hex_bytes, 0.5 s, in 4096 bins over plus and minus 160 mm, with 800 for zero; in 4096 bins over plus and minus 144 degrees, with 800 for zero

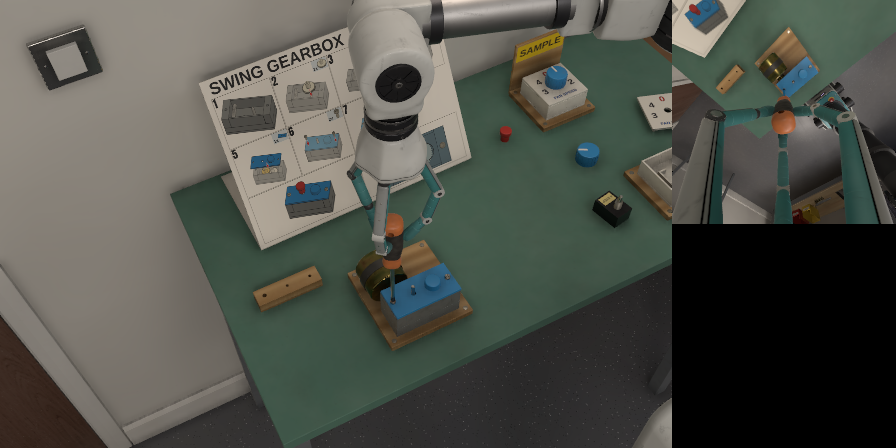R 14 812 601, -2 100 -3, 69 -1 -72, 25, tips 0 -22 198, 17 11 198, -13 5 198. Base. Camera 1055, -6 79 61, 100 7 0

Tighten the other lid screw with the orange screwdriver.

7F67BC80281B7F7B6CF24800800800800800800800800800800800800
